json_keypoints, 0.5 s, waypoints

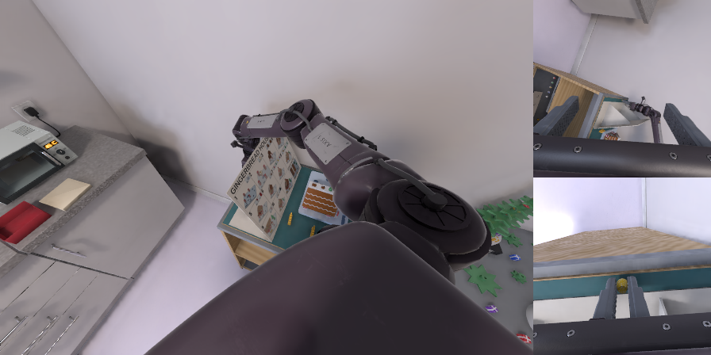R 604 -342 33, 0 0 -100, 50 -87 0, 14. L 263 440 365, 66 -56 -50, 45 -23 86, 110. Base. Head -38 52. Camera 114 -45 714, 48 -38 -79, -61 -79 0
{"right": {"points": [603.7, -341.7, 152.9, 595.7, -327.2, 32.9, 612.3, -356.3, 32.9]}, "left": {"points": [183.2, 506.7, 424.5, 292.0, 424.4, 420.5, 233.0, 454.6, 308.6]}, "base": [0.0, 0.0, 0.000], "head": [-0.662, 0.907]}

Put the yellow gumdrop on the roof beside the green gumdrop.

{"right": {"points": [610.8, -297.5, 286.2, 610.5, -288.2, 166.1, 610.5, -308.2, 166.2]}, "left": {"points": [183.0, 506.8, 424.5, 291.8, 424.6, 420.5, 232.9, 454.8, 308.6]}, "base": [-0.1, 0.1, 0.000]}
